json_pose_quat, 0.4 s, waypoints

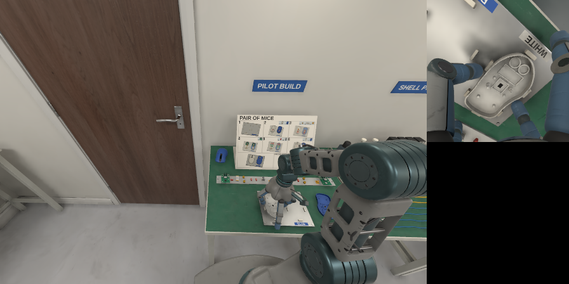R 361 -174 28, 0 0 -100, 28 96 0, 68, tips 0 -43 157, 103 0 153, 0 44 157, -103 0 153. Base. Camera 24 150 708, 76 -11 -64, -15 -99 0
{"arm": {"position": [0.361, -0.174, 0.028], "rotation": [0.000, 0.142, 0.990, -0.001], "gripper": 0.068, "thumb": [0.000, -0.043, 0.157], "index": [0.103, 0.000, 0.153], "middle": [0.000, 0.044, 0.157], "ring": [-0.103, 0.000, 0.153]}, "base": [0.000, 0.000, 0.000]}

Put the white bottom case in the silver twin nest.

{"arm": {"position": [0.362, -0.174, 0.030], "rotation": [0.000, 0.142, 0.990, -0.002], "gripper": 0.073, "thumb": [0.000, -0.044, 0.158], "index": [0.102, 0.000, 0.153], "middle": [0.000, 0.048, 0.158], "ring": [-0.102, 0.000, 0.153]}}
